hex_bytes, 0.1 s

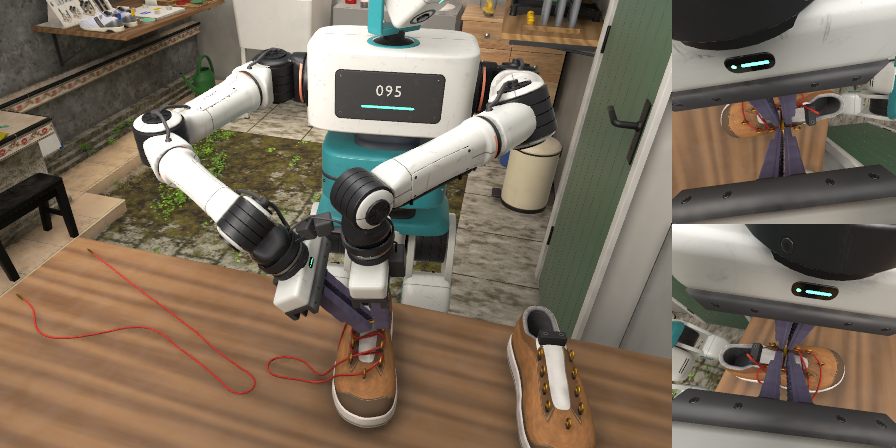R 49 583 622, 64 76 11, -13 25 -96, 10. L 80 572 614, 17 96 22, 13 -24 96, 4. Base. Camera 695, 1 54 84, 100 -1 0

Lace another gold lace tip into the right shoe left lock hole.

800800800800800800EC7800800800800800800FFF800800800
